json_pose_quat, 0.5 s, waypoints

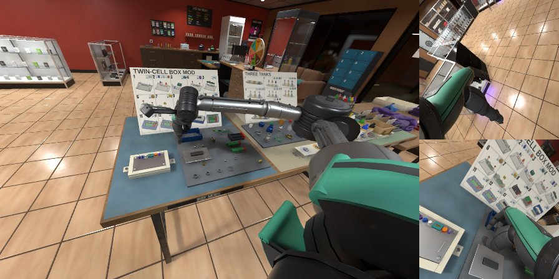R 533 -276 71, 4 -2 -100, 93 -37 5, 9, tips 15 30 124, 15 64 125, 6 44 74, -10 40 66, -21 39 59. L 478 359 298, 0 0 -100, -85 -53 0, 96, tips 15 12 123, 21 -106 124, 4 -106 125, -13 -107 122, -28 -104 102. Base. Head -40 30. Camera 131 -59 400, 59 -56 -59, -64 -76 9
{"right": {"position": [0.533, -0.276, 0.071], "rotation": [0.018, 0.828, 0.561, 0.013], "gripper": 0.009, "thumb": [0.015, 0.030, 0.124], "index": [0.015, 0.064, 0.125], "middle": [0.006, 0.044, 0.074], "ring": [-0.010, 0.040, 0.066], "little": [-0.021, 0.039, 0.059]}, "left": {"position": [0.478, 0.359, 0.298], "rotation": [0.000, -0.875, 0.485, -0.001], "gripper": 0.096, "thumb": [0.015, 0.012, 0.123], "index": [0.021, -0.106, 0.124], "middle": [0.004, -0.106, 0.125], "ring": [-0.013, -0.107, 0.122], "little": [-0.028, -0.104, 0.102]}, "base": [0.000, 0.000, 0.000], "head": [-0.704, 0.522]}

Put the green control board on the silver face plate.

{"right": {"position": [0.530, -0.476, 0.059], "rotation": [0.020, 0.841, 0.541, 0.014], "thumb": [0.015, 0.029, 0.124], "little": [-0.021, 0.039, 0.058]}, "left": {"position": [0.477, 0.360, 0.297]}}
